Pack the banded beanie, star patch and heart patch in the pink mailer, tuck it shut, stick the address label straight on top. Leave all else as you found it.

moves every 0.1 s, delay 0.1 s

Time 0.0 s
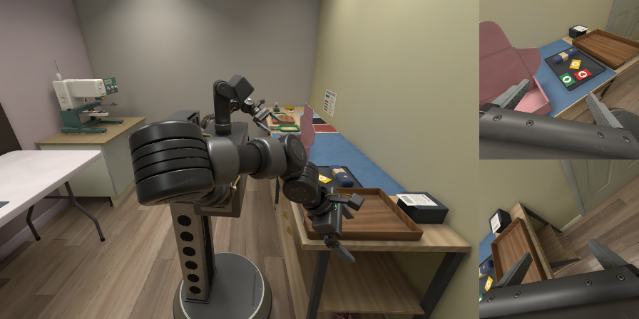C525 R567603358565576501466530411110e475532321 L551595571575550457438531428110e449600608

hold
B500500498
B499500492
B497500484
B496500477
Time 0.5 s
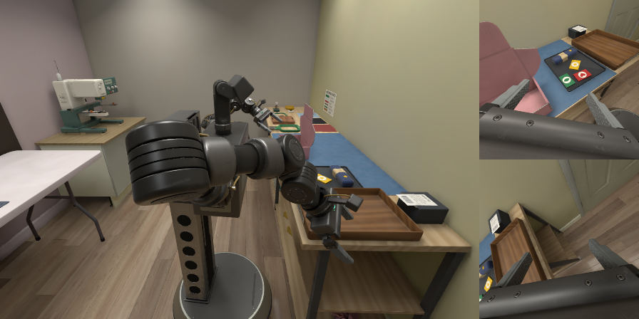C525 R565604357564576500464530412110e474532321 L553596570574550456437531429110e450600608

Re498497502 B495500470
R499500499 L500500499 B494500462
L501500499 B493500455
Re499496503 B491500449
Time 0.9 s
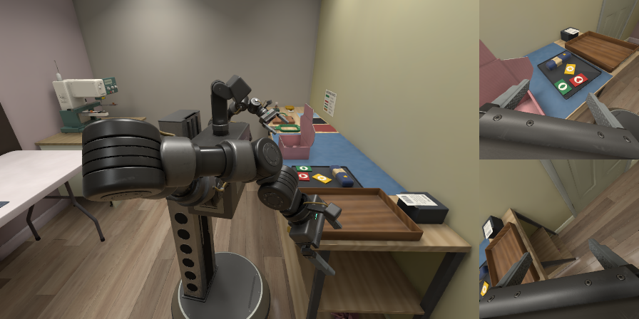C525 R551604348564576494456530416110e459531322 L561596561570550448430531435110e461601610

B490500444
R499499500 B490501438
B489501434
B488501429
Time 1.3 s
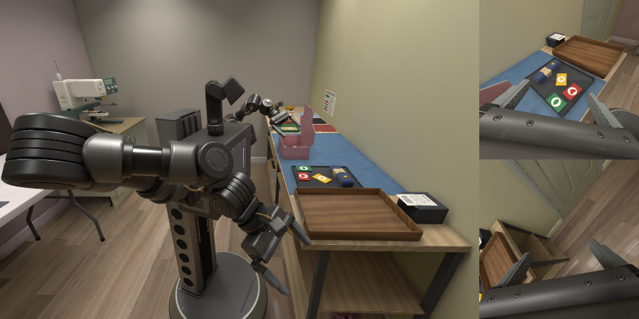C525 R521603335562576481439530427110e422531331 L574596541557550435418531451110e490600609

R499500500e500496504 B488501427
L500500500 B487501423
B486501420
B486501419
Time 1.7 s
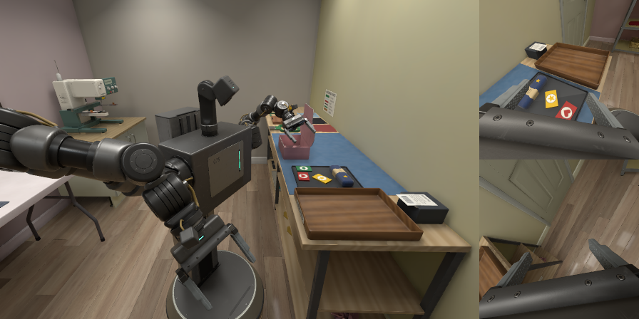C525 R489604328556576469426530441110e396529343 L583596519543550425410531469110e510600605

R499500500 B487501418
B487501417
B486501418
B486501419
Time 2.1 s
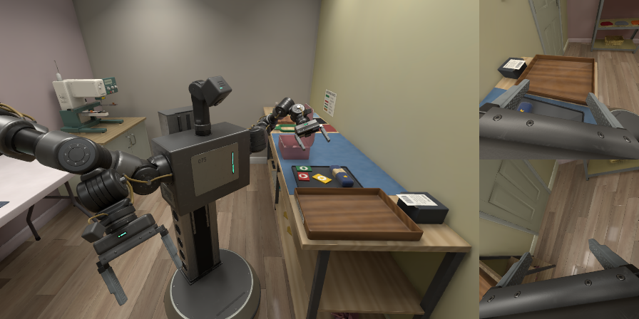C525 R448604329547576456413531461110e362530366 L588596491523550417405531492110e539600591

B487501421
B488501425
B488501428
B488501431
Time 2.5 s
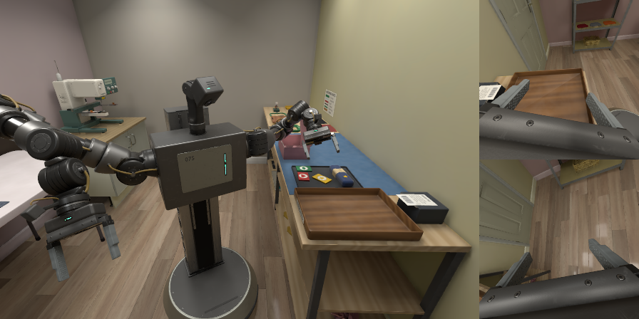C525 R411604339535576446406531483110e336530397 L585596463503550413406531515110e562600573

B489501436
B491501443
R501500499 B492501449
Re500502497 B492501455
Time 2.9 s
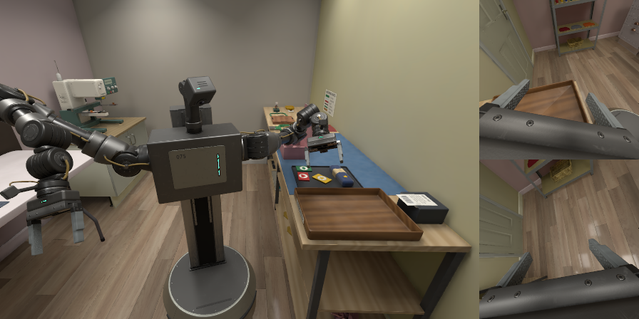C525 R384603354524576440405531501110e321530426 L579595442486550414411531533110e577600553

B493501461
L500499502 B495501467
R501500500e499502498 B496501474
Re498503497 B497501482
